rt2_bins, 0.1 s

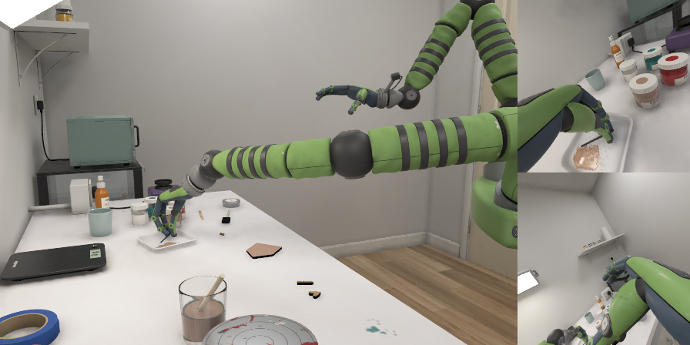R 586 -85 378, 52 80 -30, 84 -41 36, 118, tips 15 -28 141, 23 110 144, 6 110 144. L 954 296 26, 19 -6 -98, -96 -21 -17, 0, tips 15 -35 146, 23 -50 144, 6 -51 144. Camera 258 1266 400, 40 -90 -17, -92 -40 -1

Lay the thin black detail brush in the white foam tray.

0 128 128 128 128 128 128 0 128 128 128 128 128 128 128 128 128 128 128 128 128 128 128 255 128 128 128 128 128 128 128 128 128
